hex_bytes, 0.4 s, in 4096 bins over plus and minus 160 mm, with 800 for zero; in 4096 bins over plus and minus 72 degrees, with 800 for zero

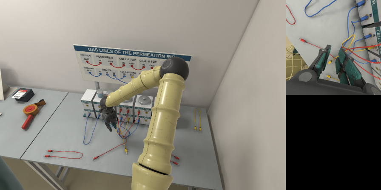R -195 915 655, 0 100 -1, 75 0 66, 26. Camera 1945, 2 68 73, 100 -3 0

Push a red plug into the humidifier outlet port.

703519A057FA811489C5A
